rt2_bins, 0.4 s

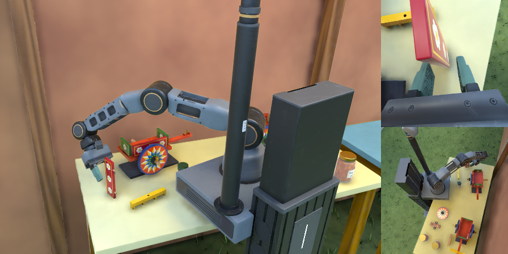R 399 357 826, -70 -8 -71, -12 99 0, 41. Base. Camera -680 787 1585, 72 -54 -44, -59 -81 4

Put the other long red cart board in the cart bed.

0 123 128 128 128 128 128 252 128 128 128
